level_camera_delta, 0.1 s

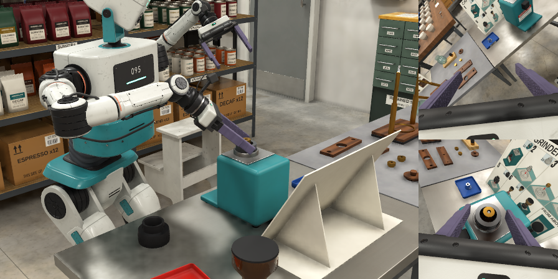R 100 518 1323, 76 65 8, 10 0 -99, 84. L 88 385 1874, 47 62 -63, -88 39 -28, 128. Base. Camera 729, 0 36 93, 100 1 0

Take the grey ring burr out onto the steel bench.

R499500500500500500460 B500500500
